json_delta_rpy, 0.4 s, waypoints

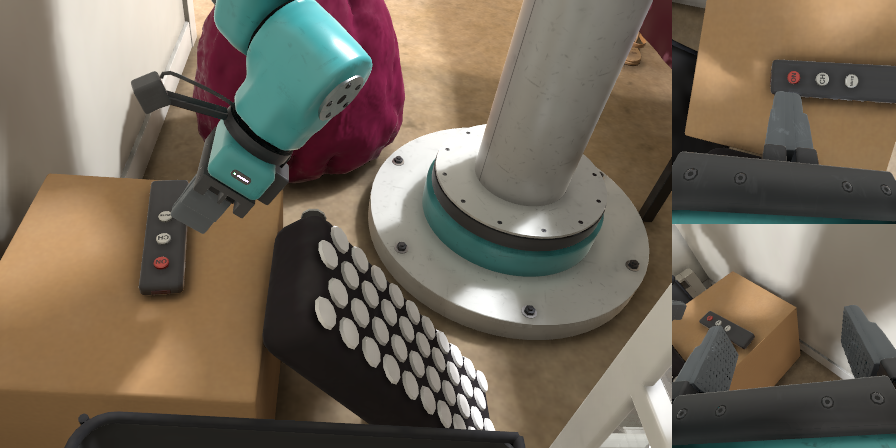R 511 -201 552, 95 15 -27, 17 -98 5, 94. L 649 72 427, 59 -17 -79, -50 -84 -19, 0. Camera 786 485 852, -42 -56 -72, -83 55 6

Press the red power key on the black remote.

{"right": {"position": {"x": 0.0, "y": -0.1, "z": 0.0}}, "left": {"position": {"x": 1.8, "y": -1.2, "z": -4.9}, "rotation": {"roll": 0.2, "pitch": 0.2, "yaw": -0.1}}}
